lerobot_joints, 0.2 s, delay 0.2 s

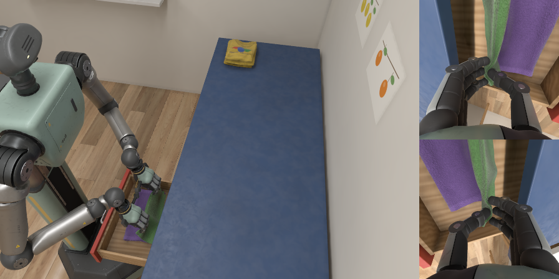R joints -12 29 -41 122 8 -83 42, 351 -134 773, 29 -2 -96, 95 -3 30, 2, tips 0 -6 143, 23 8 145, 0 14 147, -23 6 144. L joints -1 24 -48 117 -18 -85 69, 359 57 771, 31 -3 -95, -95 4 -31, 3, tips 0 6 142, 23 -8 145, 0 -14 147, -23 -7 145. Torso joints 797. Base. Camera 718 -686 2071, -8 64 -77, 99 13 0
{"right_j1.pos": -11.7, "right_j2.pos": 28.8, "right_j3.pos": -41.2, "right_j4.pos": 122.3, "right_j5.pos": 8.5, "right_j6.pos": -83.3, "right_j7.pos": 42.1, "right_grip.pos": 2, "right_thumb_x.pos": 0.0, "right_thumb_y.pos": -6.3, "right_thumb_z.pos": 142.6, "right_index_x.pos": 23.0, "right_index_y.pos": 7.6, "right_index_z.pos": 144.7, "right_middle_x.pos": 0.0, "right_middle_y.pos": 13.6, "right_middle_z.pos": 147.1, "right_ring_x.pos": -23.0, "right_ring_y.pos": 5.6, "right_ring_z.pos": 144.5, "left_j1.pos": -1.2, "left_j2.pos": 24.4, "left_j3.pos": -48.3, "left_j4.pos": 116.8, "left_j5.pos": -18.2, "left_j6.pos": -84.8, "left_j7.pos": 68.6, "left_grip.pos": 2, "left_thumb_x.pos": 0.0, "left_thumb_y.pos": 6.0, "left_thumb_z.pos": 142.1, "left_index_x.pos": 23.0, "left_index_y.pos": -8.0, "left_index_z.pos": 144.7, "left_middle_x.pos": 0.0, "left_middle_y.pos": -14.3, "left_middle_z.pos": 147.3, "left_ring_x.pos": -23.0, "left_ring_y.pos": -7.3, "left_ring_z.pos": 144.5, "t1.pos": 796.9, "forward.pos": 0.0, "left.pos": 0.0, "turn_left.pos": 0.0}

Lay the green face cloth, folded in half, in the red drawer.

{"right_j1.pos": -12.1, "right_j2.pos": 30.5, "right_j3.pos": -43.7, "right_j4.pos": 122.3, "right_j5.pos": 9.3, "right_j6.pos": -82.7, "right_j7.pos": 44.0, "right_grip.pos": 0, "right_thumb_x.pos": 0.0, "right_thumb_y.pos": 0.0, "right_thumb_z.pos": 139.3, "right_index_x.pos": 23.0, "right_index_y.pos": 4.6, "right_index_z.pos": 144.7, "right_middle_x.pos": 0.0, "right_middle_y.pos": 4.4, "right_middle_z.pos": 143.8, "right_ring_x.pos": -23.0, "right_ring_y.pos": 4.6, "right_ring_z.pos": 144.5, "left_j1.pos": -2.1, "left_j2.pos": 25.0, "left_j3.pos": -49.7, "left_j4.pos": 116.7, "left_j5.pos": -17.7, "left_j6.pos": -84.9, "left_j7.pos": 69.4, "left_grip.pos": 0, "left_thumb_x.pos": 0.0, "left_thumb_y.pos": -0.3, "left_thumb_z.pos": 139.1, "left_index_x.pos": 23.0, "left_index_y.pos": -6.4, "left_index_z.pos": 143.8, "left_middle_x.pos": 0.0, "left_middle_y.pos": -5.0, "left_middle_z.pos": 144.0, "left_ring_x.pos": -23.0, "left_ring_y.pos": -5.9, "left_ring_z.pos": 143.9, "t1.pos": 796.9, "forward.pos": 0.1, "left.pos": 0.0, "turn_left.pos": 0.0}
